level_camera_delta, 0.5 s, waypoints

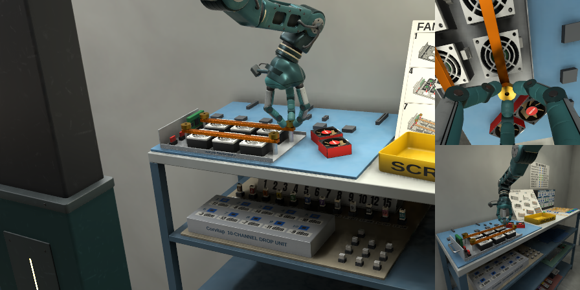R 127 495 1457, 4 100 2, 96 -5 28, 19, tips 0 -18 152, 15 9 152, -15 9 152. Base. Camera 1444, -4 35 94, 99 11 0

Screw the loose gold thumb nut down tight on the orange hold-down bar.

R499499500498565506485t500512494i486492492m515490491 B499500500
